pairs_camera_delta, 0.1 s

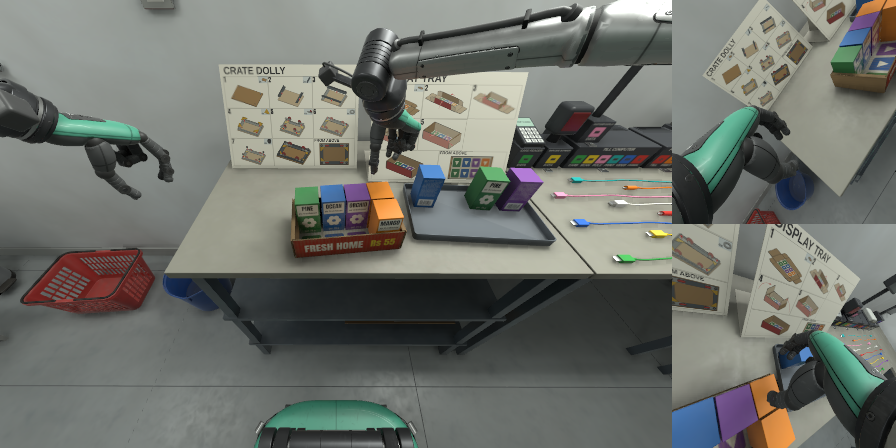R 107 -143 502, 0 68 73, 63 -57 52, 62, tips 15 9 124, 24 86 125, 6 85 125, -10 40 66, -21 39 59. L -341 -75 408, 0 68 74, -44 66 -61, 42, tips 15 -19 124, 24 -75 125, 7 -75 125, -10 -40 66, -21 -39 59. Base. Head 0 38. Camera 437, 0 -67 -74

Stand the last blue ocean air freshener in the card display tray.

R: position x=+46 y=-11 z=+13 rotation rx=+0.0 ry=+12.5 rz=+12.9 grip=+1 thumb thumb_x=-1 thumb_y=+0 thumb_z=+0 index index_x=+0 index_y=+0 index_z=+0 middle middle_x=+0 middle_y=-1 middle_z=+0 ring ring_x=+0 ring_y=+0 ring_z=-1 little little_x=+0 little_y=+0 little_z=+0 | L: position x=+0 y=-1 z=+0 thumb thumb_x=+0 thumb_y=+0 thumb_z=+0 index index_x=+0 index_y=+0 index_z=+0 middle middle_x=+0 middle_y=+0 middle_z=+0 ring ring_x=+0 ring_y=+0 ring_z=-1 little little_x=+1 little_y=+0 little_z=+0 | base forward=+0 left=+0 turn_left=+0.0
